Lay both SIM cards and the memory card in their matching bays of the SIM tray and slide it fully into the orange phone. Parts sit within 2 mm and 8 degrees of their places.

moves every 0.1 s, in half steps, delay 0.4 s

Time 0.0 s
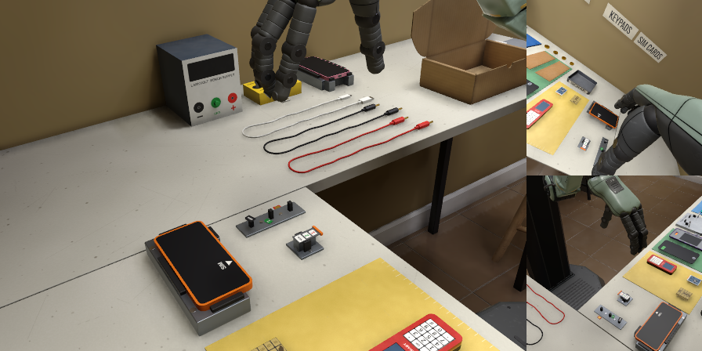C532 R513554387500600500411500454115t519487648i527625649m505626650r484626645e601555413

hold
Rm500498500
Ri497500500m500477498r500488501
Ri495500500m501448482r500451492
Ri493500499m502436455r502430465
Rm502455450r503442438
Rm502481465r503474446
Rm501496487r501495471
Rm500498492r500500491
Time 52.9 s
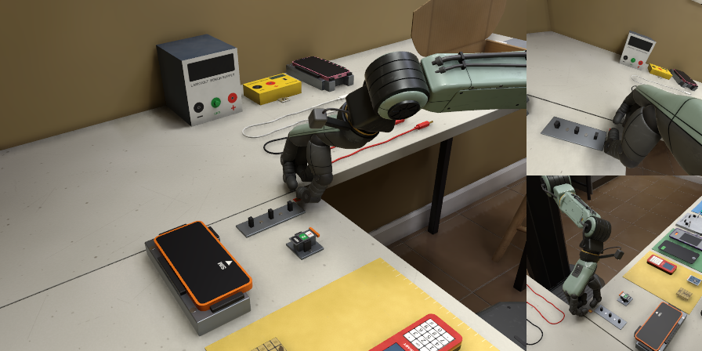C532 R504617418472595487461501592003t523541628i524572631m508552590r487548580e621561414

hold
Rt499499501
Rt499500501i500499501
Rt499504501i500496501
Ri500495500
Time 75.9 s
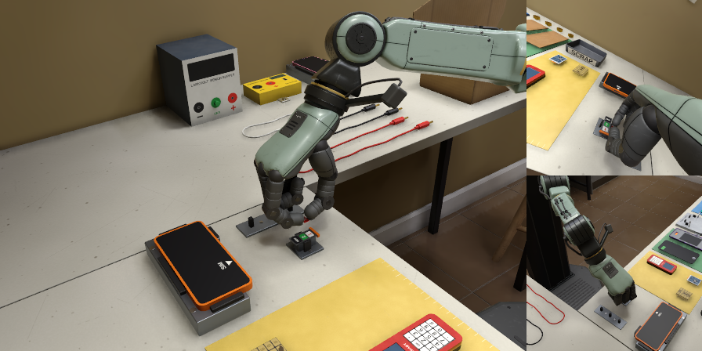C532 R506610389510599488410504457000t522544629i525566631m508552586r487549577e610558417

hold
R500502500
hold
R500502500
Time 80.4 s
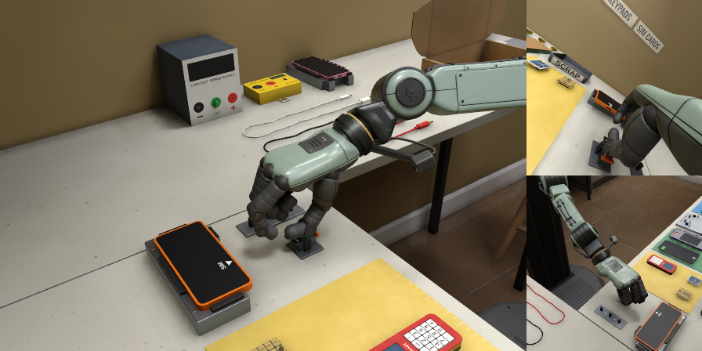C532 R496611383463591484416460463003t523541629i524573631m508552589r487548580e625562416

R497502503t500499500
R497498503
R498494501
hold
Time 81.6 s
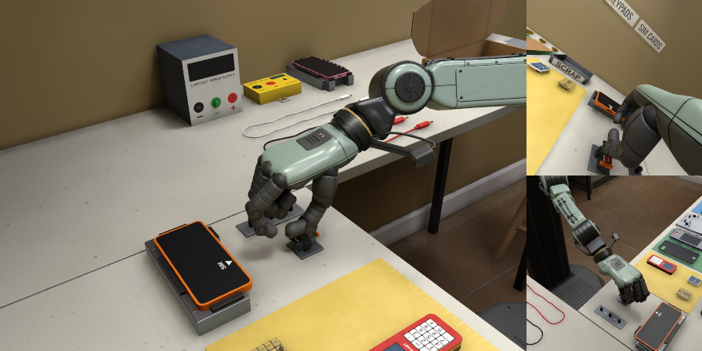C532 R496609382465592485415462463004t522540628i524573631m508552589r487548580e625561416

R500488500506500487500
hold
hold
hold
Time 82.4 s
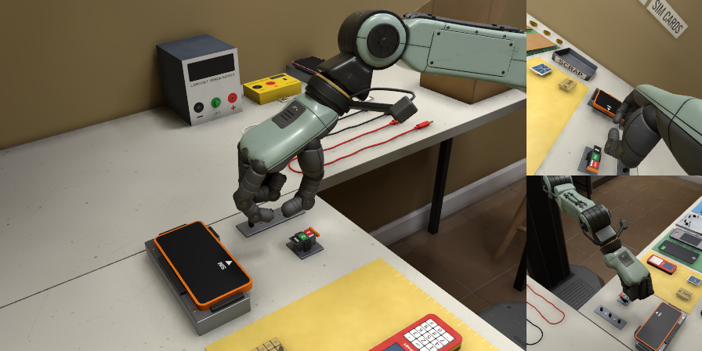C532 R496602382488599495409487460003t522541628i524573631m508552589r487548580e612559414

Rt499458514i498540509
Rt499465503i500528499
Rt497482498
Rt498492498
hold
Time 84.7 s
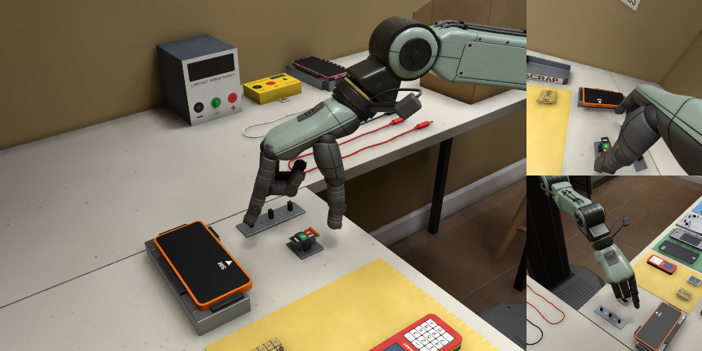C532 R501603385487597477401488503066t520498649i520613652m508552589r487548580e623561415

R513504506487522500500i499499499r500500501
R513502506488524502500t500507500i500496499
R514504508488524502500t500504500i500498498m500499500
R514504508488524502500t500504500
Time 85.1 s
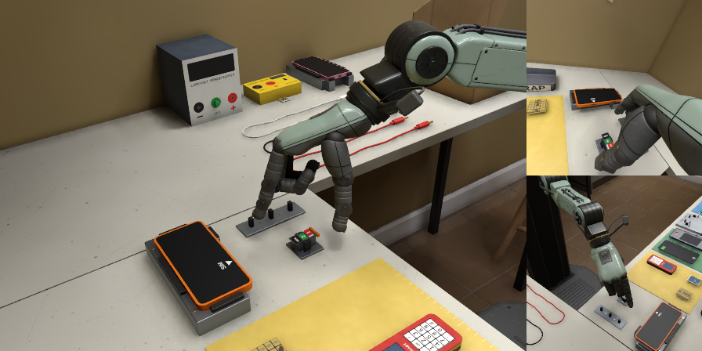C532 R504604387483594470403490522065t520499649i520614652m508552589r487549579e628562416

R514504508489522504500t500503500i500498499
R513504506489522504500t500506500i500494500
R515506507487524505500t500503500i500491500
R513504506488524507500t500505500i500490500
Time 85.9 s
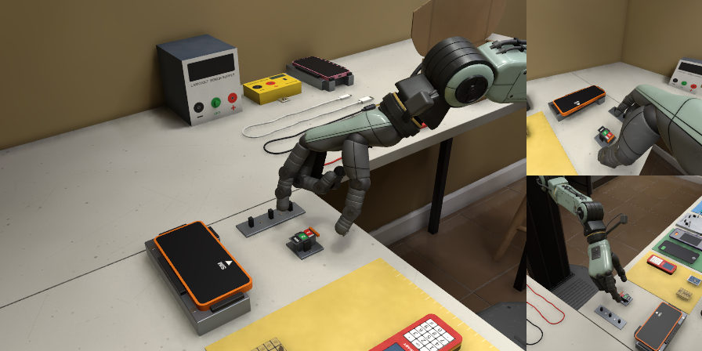C532 R509605389466586461418493557048t520511649i520603650m508552590r487549580e639563418

R512506504490522508500t500504500i500495500
R515506505489522506500t500507500i500495500
R515504505489524506500t500504500i500494500
R510506505489522506500t500504500i500494500
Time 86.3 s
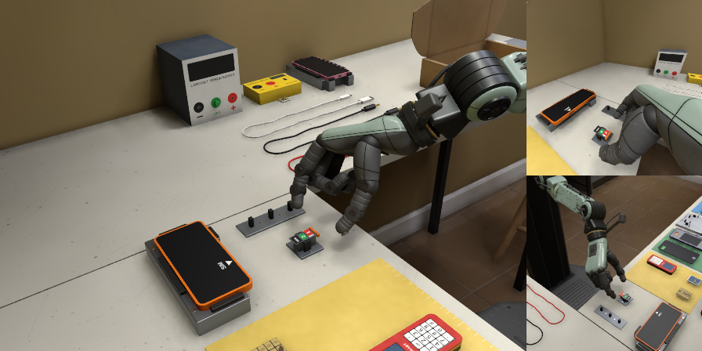C532 R512605391456581461429494570041t520515649i520597650m508552590r487549580e644562419

R507508502491518505500t500504500i500494500
R504512500494512502500t500504500i500494500
R497516499496506501500t500505500
R497514497t500505500
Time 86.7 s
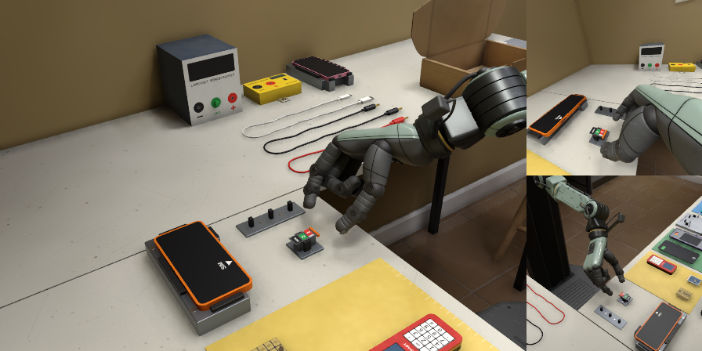C532 R515606392444574464444498583031t519521649i520590650m508552590r487549580e647562420

Rt500502499i500497499
R500500500500500500500m500500499r500500499
R500500500t500501500i500499500m500501500r500499500
Ri500501500r500499500
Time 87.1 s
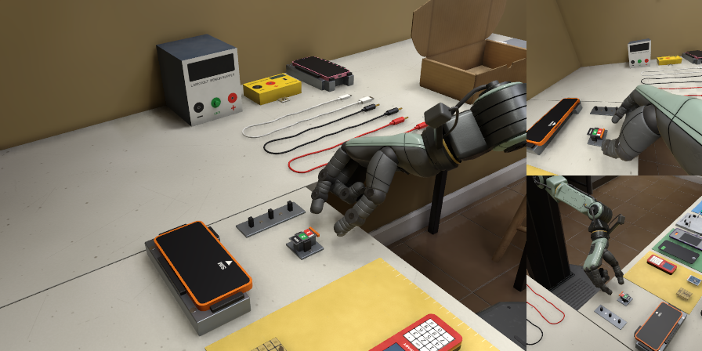C532 R516608393438571466453500588024t519525649i520584650m508552589r487549580e646562421

Rr500500501
Rt500501500r500501500
hold
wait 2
R500492500
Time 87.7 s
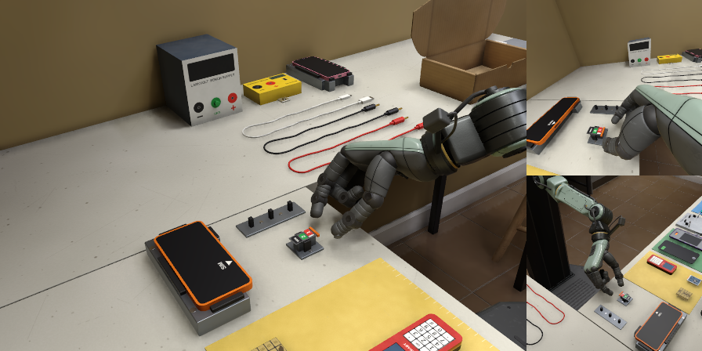C532 R515610392438571466453501588019t520529649i520582650m508553589r487548580e646562420

R500484500
hold
hold
R500500500
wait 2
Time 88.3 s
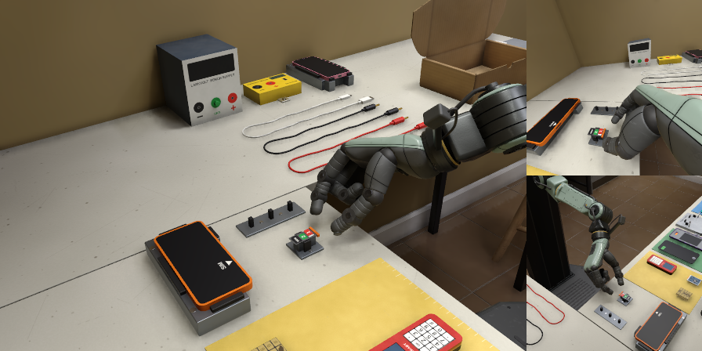C532 R515608392438571466453501588019t520530649i520582650m508553589r487549580e646562421

Rt499496501i499506502
Rt499485502i499513502
Rt500471501i499529501
Rt501469500i499533498
Rt501477498i501519498
Rt501488498i501512497
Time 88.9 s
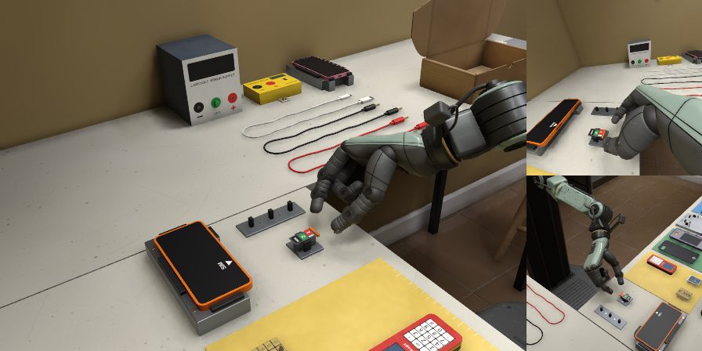C532 R515608392438571466453501588021t520529649i520584650m508553589r487549580e646562421

Rt500491498i501507498
hold
hold
hold
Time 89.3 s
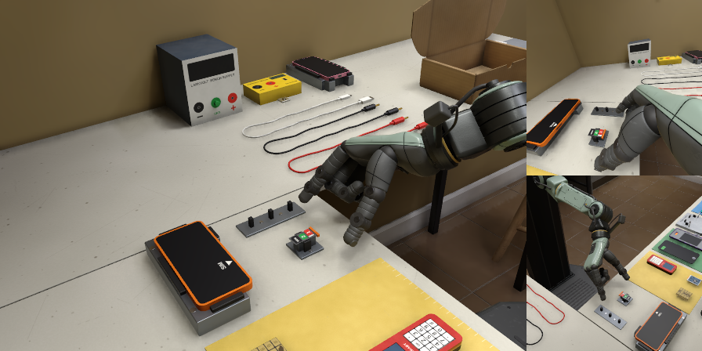C532 R515608392438571466453501588071t520496650i519618650m508553589r487549580e646562421

R496498501503502497500t500501501i500498501
R494498502509502495500t500506502r500500499
R492498501511502494500m500500499
R492500501510504492500t500503501m500499500r500499500
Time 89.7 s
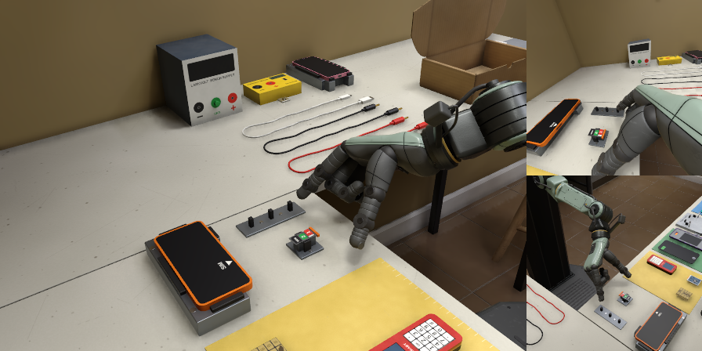C532 R515608392438571466453501588083t520487648i520625649m508553589r487549580e646562421

R492498501510504492500t499503500i499496501r500500501
R494498502511502494500t499500500r500500501
R494498500509502495500i500497501m500500499r500500499
R494498500508502493500t500501499i500497500m500501500r500500499
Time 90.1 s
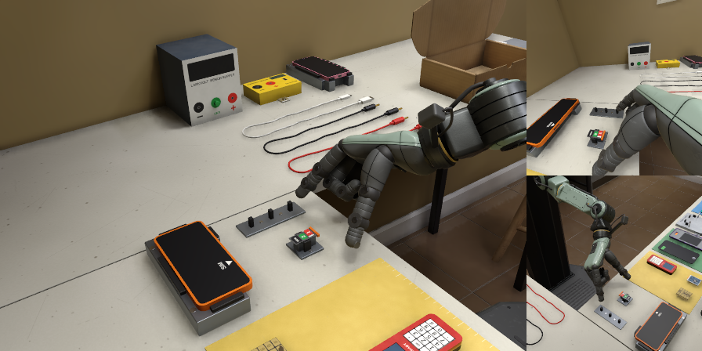C532 R514608393440574471454498589077t520492649i520623649m508553589r487549579e643562419

R492500501510504492500t500503500i500496500r500500501
R492500501511504494500t500504500m500500501r500500501
R492498501511502494500t500504500i500497500
R494498502508502493500t500505500i500496500
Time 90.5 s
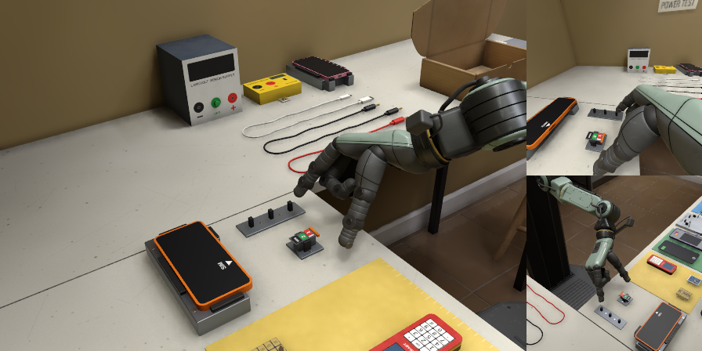C532 R513607393443579478456494590074t519492649i519619650m508552589r487548580e639563417

R492498503508504493500
R492500503510504492500t500503500i500497500
R492500501511502494500t500503500i500497500
R494498500511502494500t500505500i500497500
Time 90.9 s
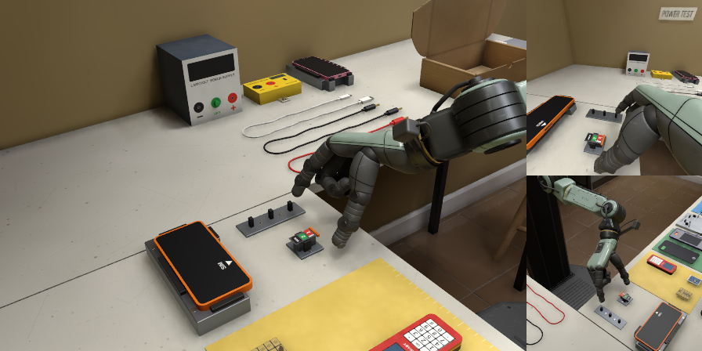C532 R511607394447583485458489590067t519497649i519614650m508552590r487548580e635562415

R494500500508502493500t500503500i500497500
R492498501508502493500t500504500i500495500
R492500503510504492500i500497500
R492498501511504494500t500504500i500496500
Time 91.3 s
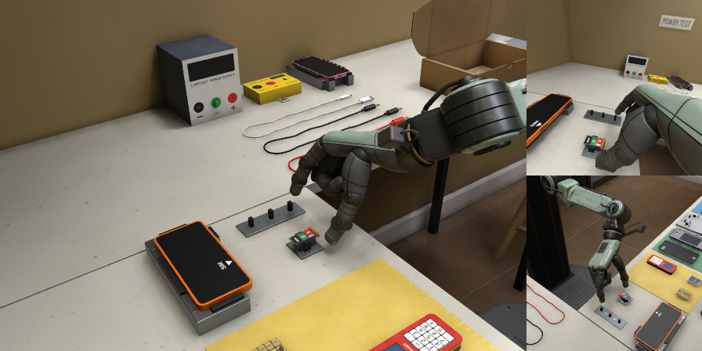C532 R510607395451587491459486590061t520501649i519610650m508552590r487548580e630562413

R492498501511502494500t500505498i500497499
R494500500508502493500t500508492i500495496
R494498500508504493500t501507492i500495494
R492500503511504494500t500497502i500495492
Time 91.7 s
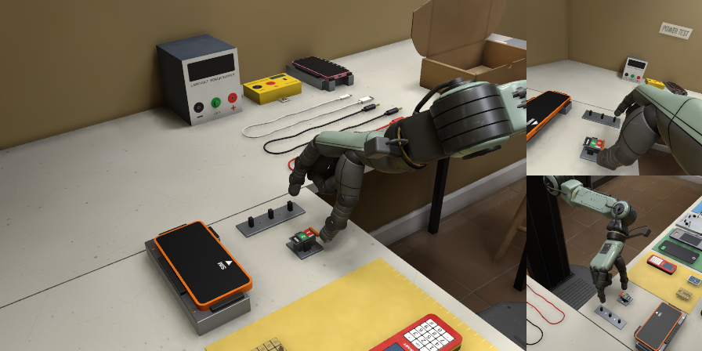C532 R508607396456590499460481590053t520506649i519605650m508552590r487548580e625561410

R490498502511502494500t500495506i501496492
R492500503510502492500t500497505i501496492
R492502503508504493500t500496501i501496492
R492502501511504494500t500497500i501496492
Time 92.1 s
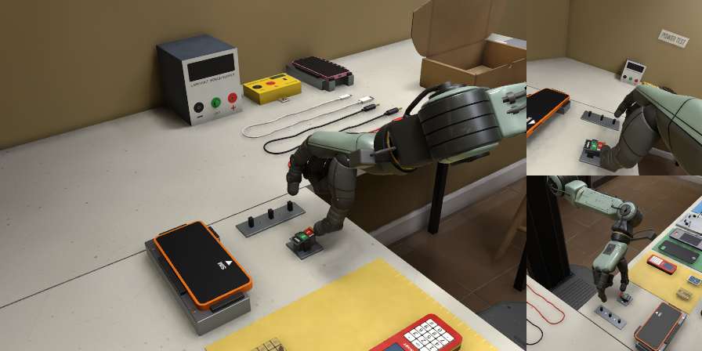C532 R507607396461592507461477589043t520513643i520599646m508552590r487548580e621560408

R490502502511502494500i501496495
R490504502511502494500t501510499i500500501m500500499r500500499
R491504503511504494500i499502503m500500498r500500498
R491504503511504494500m500500498
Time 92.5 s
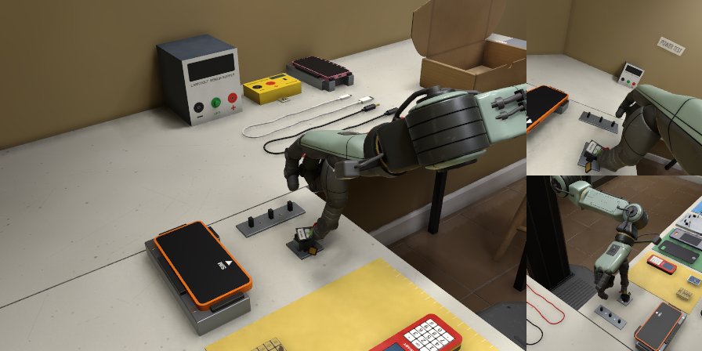C532 R506607397466593514461473588048t519505648i521592635m508552590r487548580e616559405

R489504506511504494500t502511501m500500498r500500498
R488504509511504494500
R488506509513504495500
R488506509513502495500
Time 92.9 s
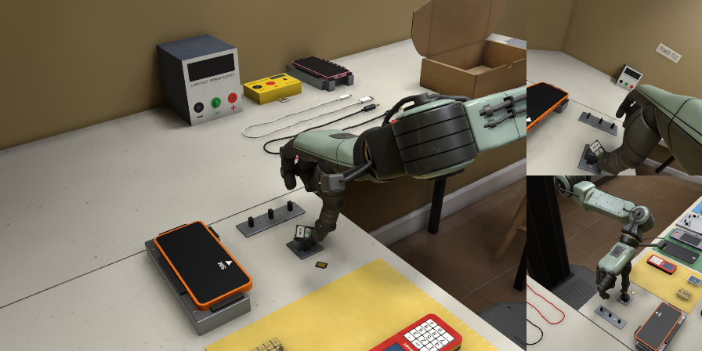C532 R504607397472594521461469587051t517502647i521591633m508552589r487548579e611557402

R489508510511502496500
R489510510511504496500
R490510512512504498500
R490510512510504498500
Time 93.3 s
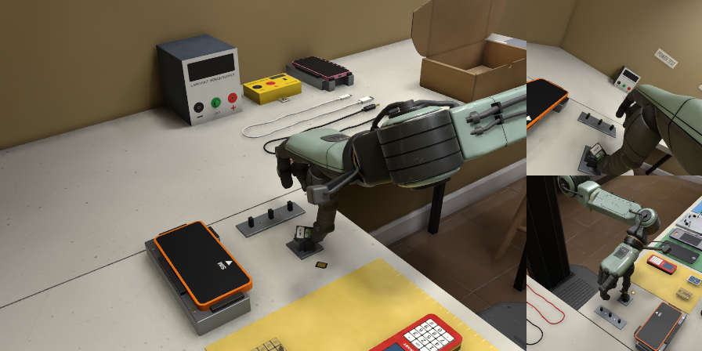C532 R503606397477593528462465586055t515498646i521591634m508552587r487548577e606555399

R490512512509502501500
R490512514509502501500
hold
hold
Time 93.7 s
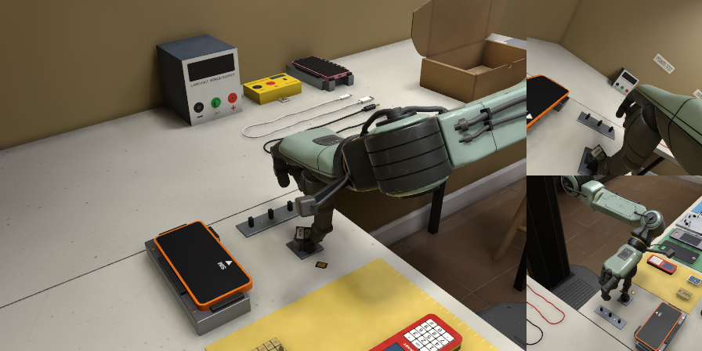C532 R502606397482593533461463584057t514496646i521591634m508552587r487548577e602553397

hold
hold
R494524513
R492534514
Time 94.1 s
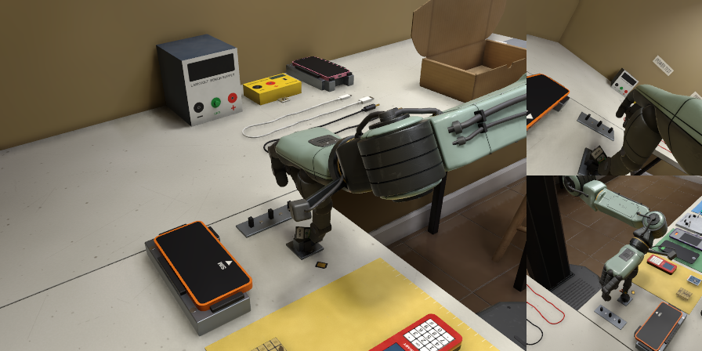C532 R502606397484593534460462584058t513495646i521591634m508552587r487548577e600552396

R493538515
R494538517
hold
R494524519
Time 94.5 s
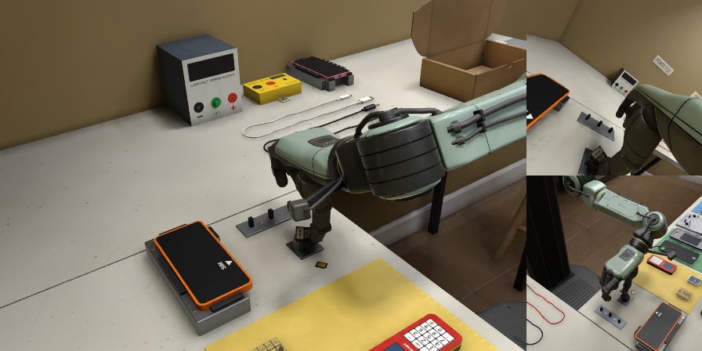C532 R502606397484593534461463584057t512496646i521591634m508552587r487548577e600552395

hold
R495524517
R497524516
R499524515
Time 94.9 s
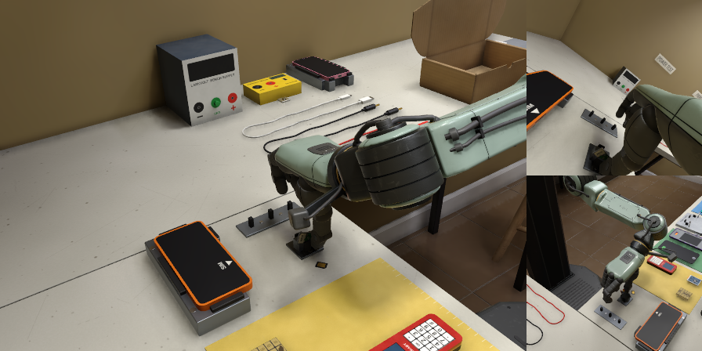C532 R502608396485593533460464584057t511496646i521591634m508552587r487548577e600552395

R500522513
R500522511
hold
R497522514
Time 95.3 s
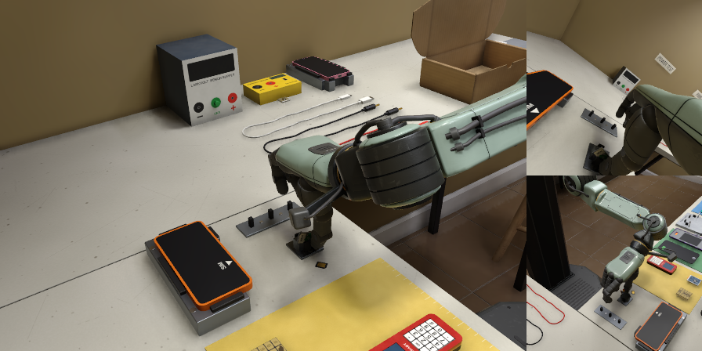C532 R502608396485593533460464584057t511497646i521591634m508552587r487548577e600552395

R495522517
R494522519
R494518519
R494514517
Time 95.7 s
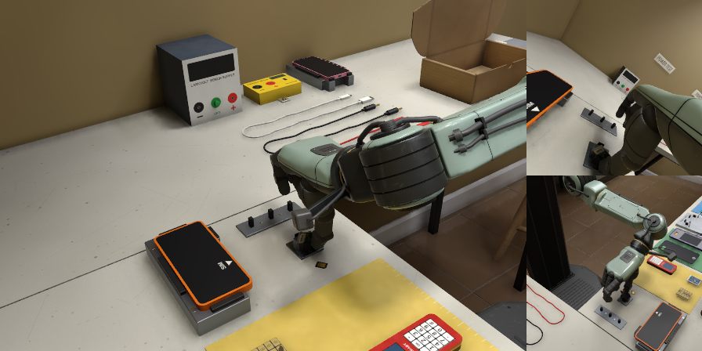C532 R503609396485593533460463584055t513498646i521591634m508552587r487548577e600552395

hold
hold
hold
hold
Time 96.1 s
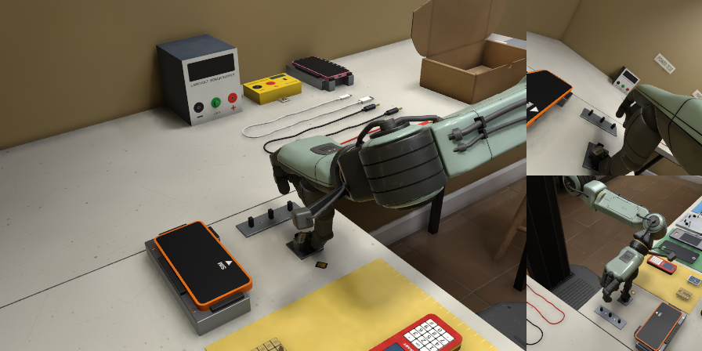C532 R503608396485593533460463584056t513497646i521591634m508552587r487548577e600552395

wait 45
R497514514t506517502
Rt506516502i500502504
R496512512505500502500t506512502i499508511m500500501r500500501
R498510511t504509503i499511514m500500502r500500502
R498508511t505508503i499510510
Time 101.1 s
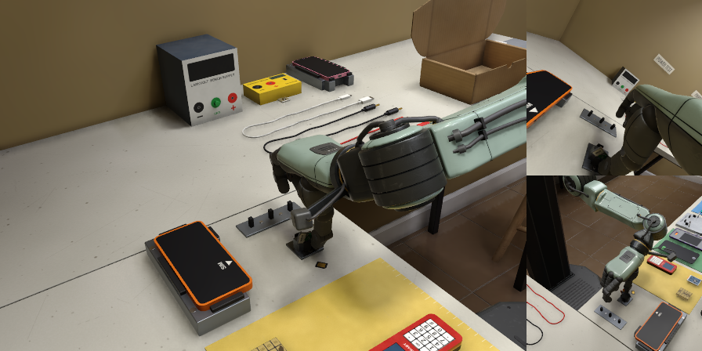C532 R502608396485593534460463584057t513496646i521591634m508552587r487548577e600552395

Rt506510503m500500502r500500502
R499510509503502503500t504513502i500504501m500500501r500500501
R499510509t508515502i500503501
Rt508515502
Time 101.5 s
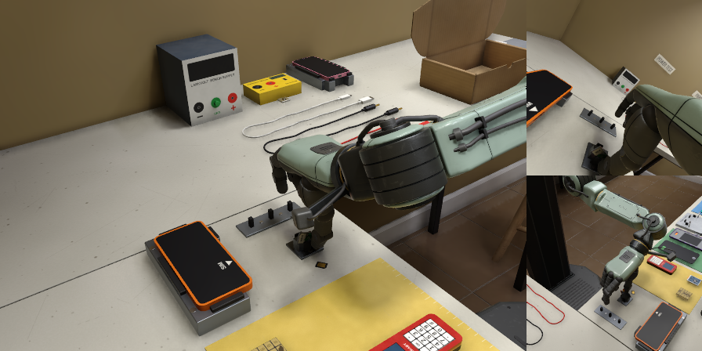C532 R503608396485593534460463584062t514496646i520600645m508552588r487548578e601552395

Rt509516501
Rt509517502
Rt510519502
Rt510519501
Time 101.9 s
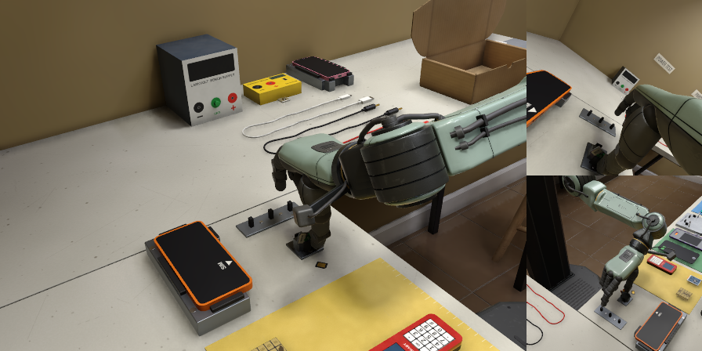C532 R503608396485593533461463584064t515497648i520608650m508552590r487548580e601553396

R495508510t510516502i500504500
Rt510513503i500507500
R495506508503502501500t510508504i500510500
R496506506t510508504
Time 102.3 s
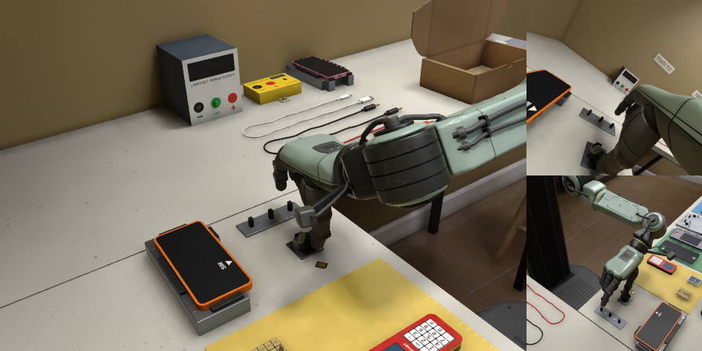C532 R503608396485593533460463584064t517498648i519608650m508552590r487548580e601553396

R496506506t510502502i500509498
R497504503t510501500
R497502503501502502500t509501500
R498500501t508500500
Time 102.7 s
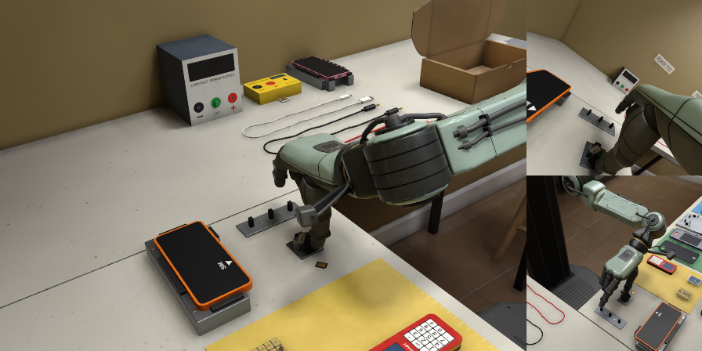C532 R504608396485593533460463584067t518497648i519614650m508552590r487548580e602553396

R497498499t507500500
R497496497t506500500
hold
R499498498t502502500
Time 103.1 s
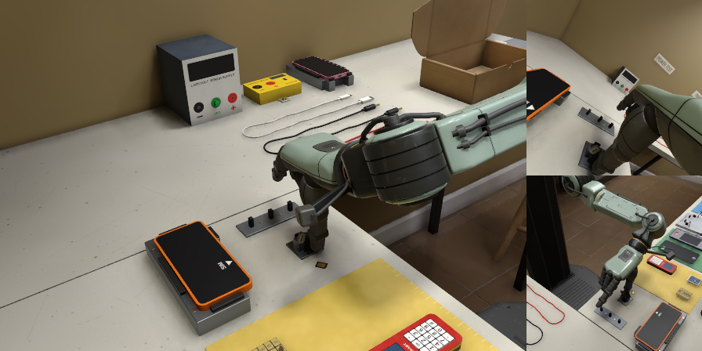C532 R504608397486593533460464584077t521493649i519625648m508552590r487548580e602553396

R502498499501500502500t500502500
R502496499t499501500
hold
Rt498501500
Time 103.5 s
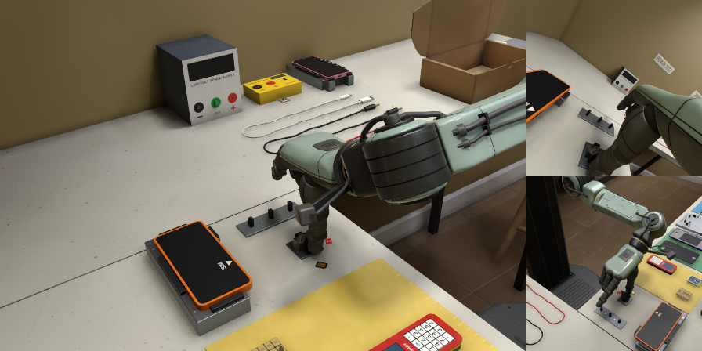C532 R504607396485593534460463584080t526490648i519625648m508552590r487548580e602553396

Rt497501500
Rt496501500
R500500500t496501500
Rt496500500
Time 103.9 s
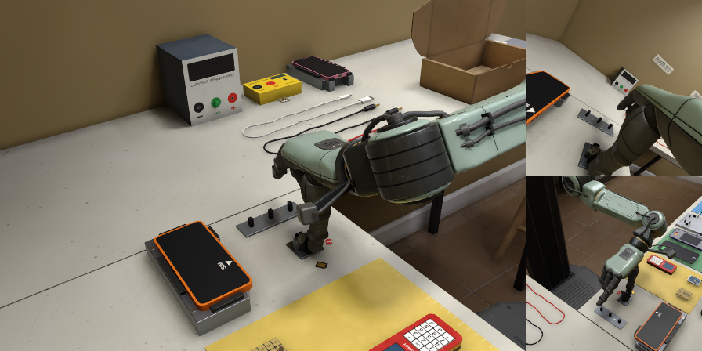C532 R504607396484593534460463584079t525491648i519625648m508552590r487548580e602553396

Rt497497500
Rt499496500
hold
hold
hold
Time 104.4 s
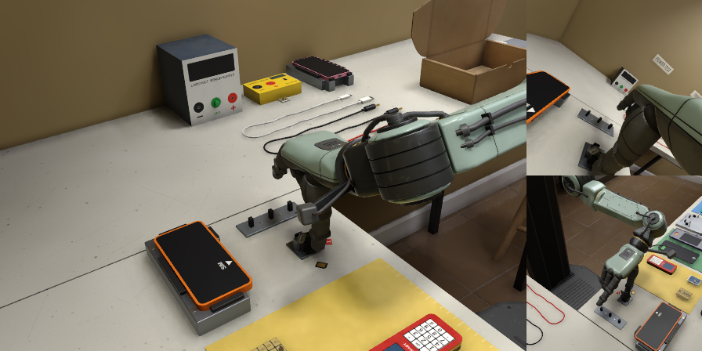C532 R504607396484593534460463584079t521491648i519625648m508552590r487548580e602553396

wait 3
R502490495
R505480492
R507468491
R505460492
R504462492
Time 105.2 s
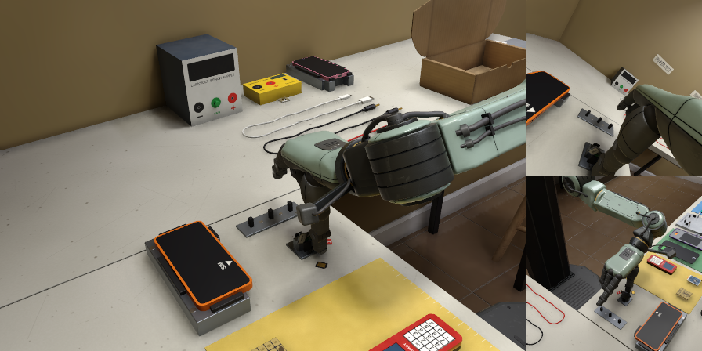C532 R504607396484593534460463584082t520488648i519625648m508552590r487548580e602553396

R502472495
R501484497
hold
hold
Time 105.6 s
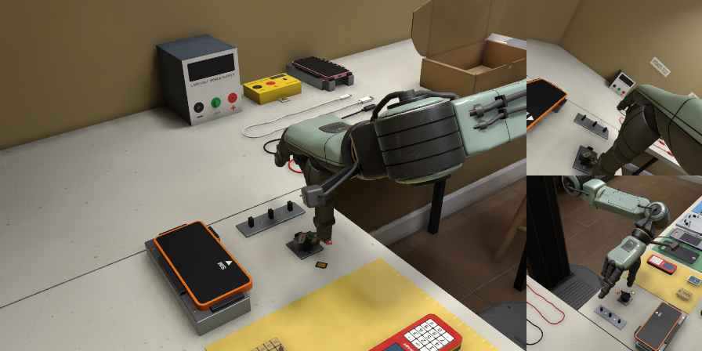C532 R505599394484593534460463584082t520488648i519625648m508552590r487548580e603553395

hold
hold
hold
hold
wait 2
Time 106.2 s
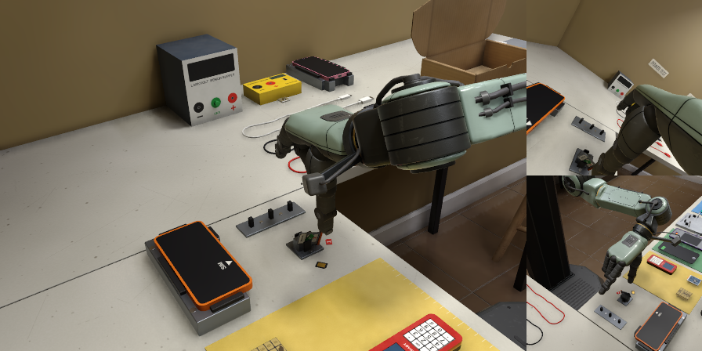C532 R505596393484593534460463584082t520488648i519625648m508552590r487548580e603553395

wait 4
R501502497505490496500t500501501i500498501
R502504495509478495500t500504501
R502504495511472494500i500496501
R502504495510472492500t500506502i500495502m500500499r500500499
R504506492510472492500t500499500i500497501m500501500r500501500
R504506492512470493500t499502500i500496500m500500501r500500501
R502506495512470493500t500503500m500500501r500500501
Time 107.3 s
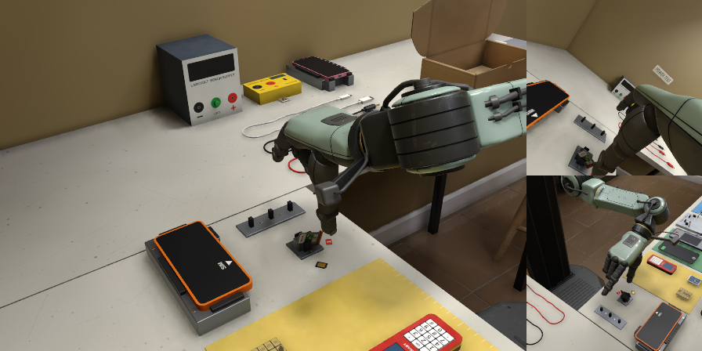C532 R506597392484592536450461577079t520490648i519623649m508552590r487548580e606554396

R502506495511470494500t500504500
R502504495511470494500t500503499
R502504495511472496500t500503499i500503498
R504506494511472496500t500504500i500499498
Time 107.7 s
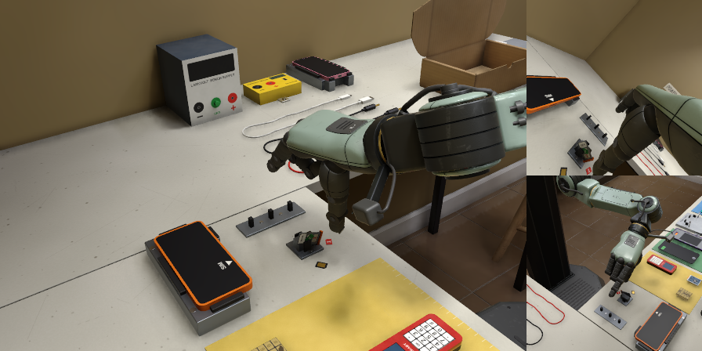C532 R506598391481590540432458560072t520493649i519615651m508553590r487549580e612557399

R504506492511470496500t500506500i500510497
R504506494512470498500t500503500i500508498
R505506496513472500500t500508500i500500501m500500498r500500498
R504506494513472500500t500502500i500494500m500500499r500500499
